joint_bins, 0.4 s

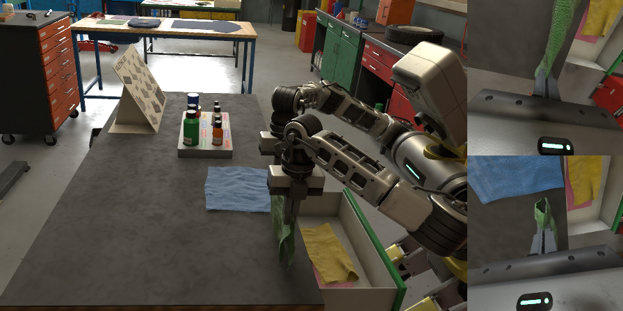R joints 116 2 -94 57 -63 97 -33, 487 32 964, 0 8 -100, -100 -1 0, 2. L joints 115 35 -92 78 107 -107 -45, 490 200 963, 1 0 -100, -100 0 -1, 2. Torso joints 222. Base. Camera 685 892 1474, -8 -89 -46, -100 6 6

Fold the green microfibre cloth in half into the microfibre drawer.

135 163 132 186 133 123 151 8 140 128 122 159 146 136 159 9 128 128 128 128
